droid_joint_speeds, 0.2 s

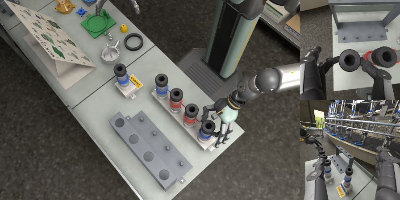R joints 4 29 22 137 -66 -2 143, 496 -153 399, 62 78 -7, 77 -60 21, 126, tips 0 -75 145, 23 74 147, 0 74 147, -23 74 147. L joints 110 86 -120 127 -50 -21 -156, 504 373 198, 55 -8 -83, -15 -99 0, 42, tips 0 30 144, 23 -78 145, 0 -30 146, -23 -78 145. Torso joints 832. Base. Camera 833 502 1256, -20 -32 -93, -76 65 -6

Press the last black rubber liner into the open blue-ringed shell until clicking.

[0.00, 0.00, 0.00, 0.00, 0.00, 0.00, 0.00, 0.00, 0.000, 0.000, 0.000, 0.000, 0.000, 0.000, 0.000, 0.000, 0.000, 0.000, 0.000, 0.000, 0.01, 0.00, 0.01, 0.00, -0.02, 0.01, 0.01, 0.78, 0.000, 0.000, 0.000, 0.000, 0.000, 0.000, 0.000, 0.004, -0.006, 0.000, 0.000, 0.000, -0.001, 0.000, 0.000, 0.00]
